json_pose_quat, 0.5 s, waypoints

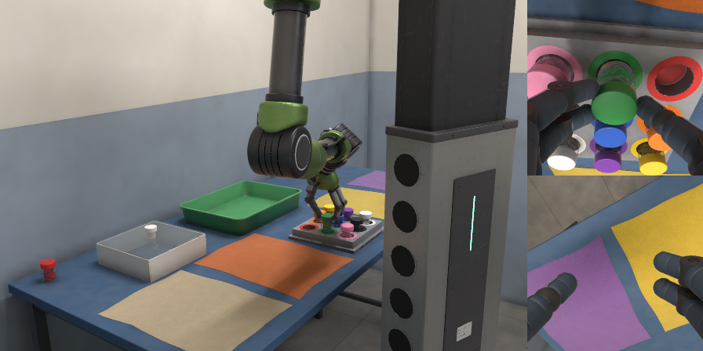R 359 -499 228, 0 1 -100, 0 100 1, 60, tips 0 -39 145, 12 38 146, -12 38 146. L 283 -6 79, 8 -19 -98, 93 37 0, 28, tips 0 24 145, 12 -20 146, -12 -22 146. Base. Camera -779 835 555, 83 -50 -26, -52 -85 -3
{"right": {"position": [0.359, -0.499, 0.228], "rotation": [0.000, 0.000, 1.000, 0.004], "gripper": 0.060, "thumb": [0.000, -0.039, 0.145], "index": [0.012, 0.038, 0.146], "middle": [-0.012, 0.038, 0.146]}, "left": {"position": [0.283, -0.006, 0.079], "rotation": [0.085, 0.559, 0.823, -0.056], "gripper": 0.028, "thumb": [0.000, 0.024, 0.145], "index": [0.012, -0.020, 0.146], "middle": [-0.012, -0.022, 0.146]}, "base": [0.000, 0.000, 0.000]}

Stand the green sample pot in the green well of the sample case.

{"left": {"position": [0.282, -0.005, 0.067], "gripper": 0.013, "thumb": [0.000, 0.014, 0.143], "index": [0.012, -0.012, 0.144], "middle": [-0.012, -0.013, 0.144]}}
